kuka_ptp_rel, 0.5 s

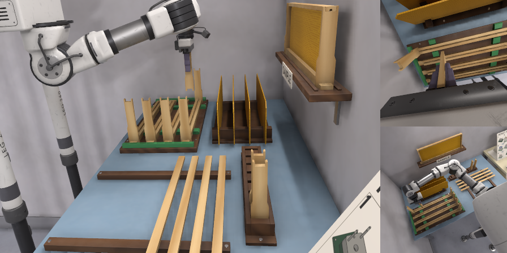R joints -13 106 -92 88 106 -89 101, 533 471 203, 0 -1 -100, 0 -100 1, 9. Torso joints 647. Base. Camera 714 -818 458, -14 92 -36, 99 12 -7

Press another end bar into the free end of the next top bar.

PTP_REL {A1 -18.05, A2 -4.12, A3 -4.43, A4 -19.37, A5 -2.88, A6 0.44, A7 -1.66}
GRIP(0.0)
